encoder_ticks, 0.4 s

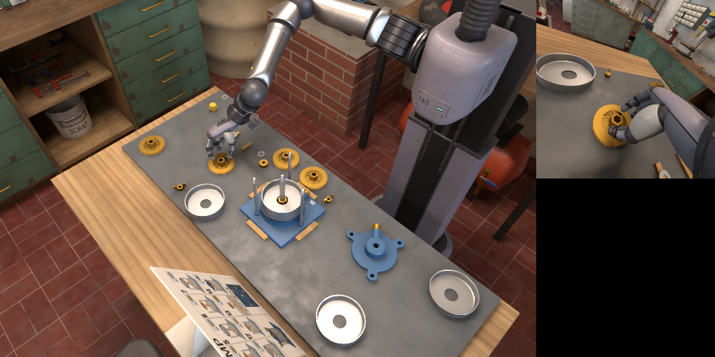R joints 125 76 32 103 -133 -37 101, 537 -358 907, 27 27 -93, 76 -65 3, 19, tips 13 17 104, 13 61 105, 5 37 62, -9 34 56. Torso joints 785. Base. Camera 938 305 1755, -41 -47 -78, -73 68 -3
3466,2910,2416,3225,538,1628,3200,19,13,17,104,13,61,105,5,37,62,-9,34,56,785,0,0,2048

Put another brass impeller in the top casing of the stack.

3434,2887,2418,3206,517,1652,3234,19,13,18,105,13,61,105,5,37,63,-9,34,55,785,0,0,2048
